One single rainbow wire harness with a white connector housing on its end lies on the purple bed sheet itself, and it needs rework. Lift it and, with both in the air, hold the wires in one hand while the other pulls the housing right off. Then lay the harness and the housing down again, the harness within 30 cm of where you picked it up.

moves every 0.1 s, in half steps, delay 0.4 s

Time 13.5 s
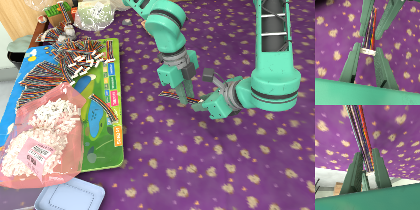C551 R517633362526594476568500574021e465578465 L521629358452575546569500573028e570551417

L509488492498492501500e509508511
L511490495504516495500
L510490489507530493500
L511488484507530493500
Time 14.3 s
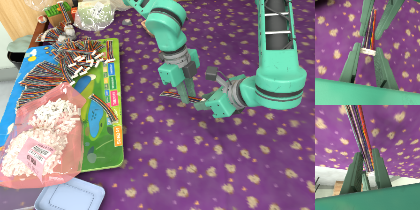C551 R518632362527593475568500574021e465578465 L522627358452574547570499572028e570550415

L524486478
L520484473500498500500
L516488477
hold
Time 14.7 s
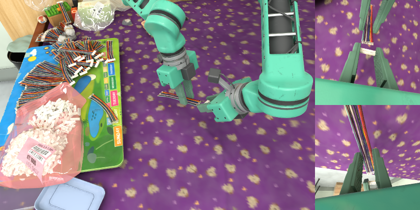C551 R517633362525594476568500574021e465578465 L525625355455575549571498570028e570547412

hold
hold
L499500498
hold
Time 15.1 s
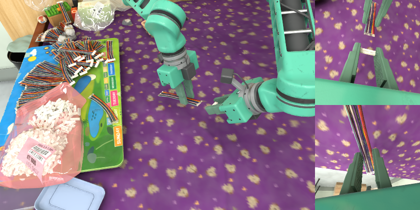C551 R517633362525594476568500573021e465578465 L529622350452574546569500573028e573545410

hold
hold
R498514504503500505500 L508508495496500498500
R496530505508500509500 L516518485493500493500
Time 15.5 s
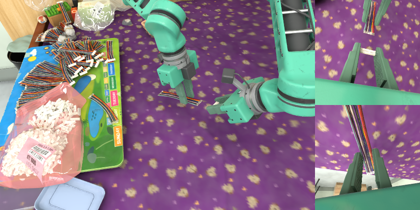C551 R517633362525594476568500573021e465578465 L529623351452574546569499573028e573545410

R493544504513500513500 L526530474485500484500
R493550504515500516500 L530540469478498476500
R493554507516500518500 L529552474473498472500
R493556512516500518500 L525560479473500472500
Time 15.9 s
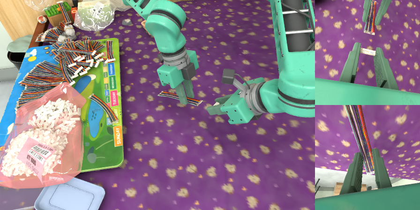C551 R516634363524594477568500573021e465578464 L530623350452575546569500573028e573545410

R492554510516500518500 L521566481473500472500
R493550504516500518500 L520570480472500471500
R496548500513500516500 L517578482472500471500
R497546502509500511500 L513584487474500474500
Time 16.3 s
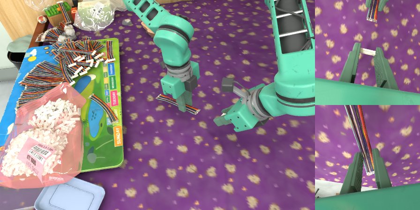C551 R515643363514598487568500573021e467578458 L535631345463586535568500573028e573550413

R498540504506500506500 L509578492481498481500
R498532504 L505566497
R500520500 L502546496495500496500e493494485
R501514497 L501534497e495492484
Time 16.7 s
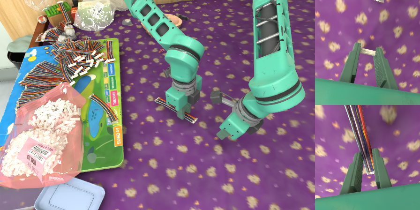C551 R514654365502600498568500573021e471578451 L540645341481597518568500573028e570557419

R501508497 L500522500e497492488
R500506500 L498512501e498490489
L500506500e498494494
L500502500e499498498
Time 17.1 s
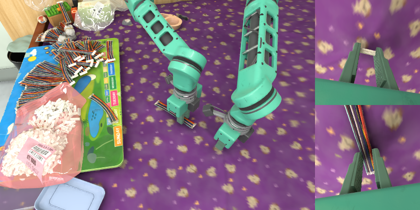C551 R514661365500600500568500574021e473578448 L541658340490599509568500573028e568558418

Le500500500
hold
hold
R500500500500500500516 L500500500500500500515
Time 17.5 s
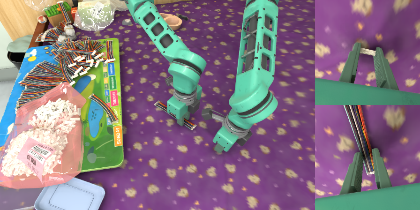C551 R514662365500600500568500573021e473579448 L541661340490599509568500573028e568556416

hold
hold
hold
hold
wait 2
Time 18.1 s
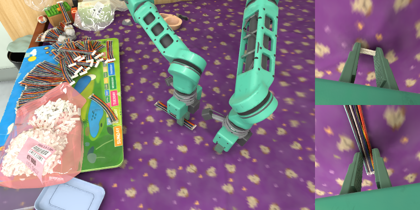C551 R514662365500600500568500573021e473579448 L541661340490599509568500573028e568556416

hold
R498498501 L500496500
R498488501 L501486497
R500466500 L502466496e506518517
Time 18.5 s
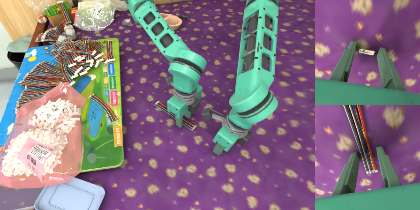C551 R514662365500600500568500574036e473579448 L541661340490599509568500573043e568556416

R500442500 L506442494e509524525
R502424499 L508424495
R500414500 L509414492
R500420500 L509420492
R500436500 L507436493
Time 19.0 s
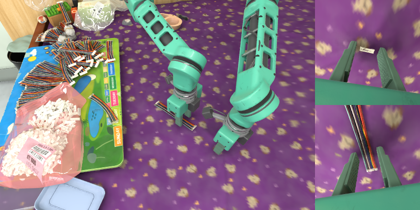C551 R514659365500600500568500573037e473579449 L541658339490599509568500573043e568558418

R500462500 L505462497
R500482500 L502482499
hold
L500500500
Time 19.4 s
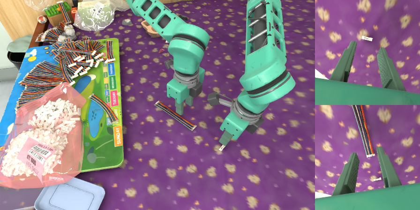C551 R514643365500600500568500573037e472576450 L543642338490599508568501573043e570561423

hold
R500500500
hold
hold
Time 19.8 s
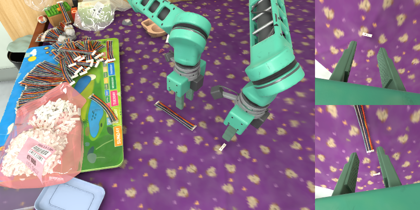C551 R514638365500600500568500574037e472575450 L543637338490599509568500573043e570560423

hold
hold
hold
hold
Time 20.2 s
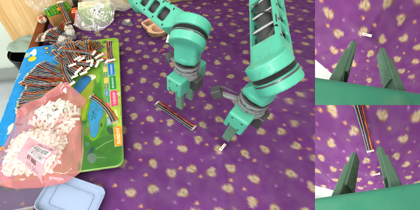C551 R514638365500600500568500574037e472575450 L543637338490599509568500573043e570560423

hold
hold
hold
hold
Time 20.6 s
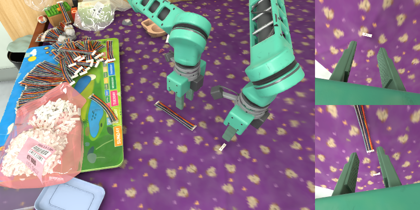C551 R514638365500600500568500573037e472575450 L543637338490599509568500573043e570560423

done
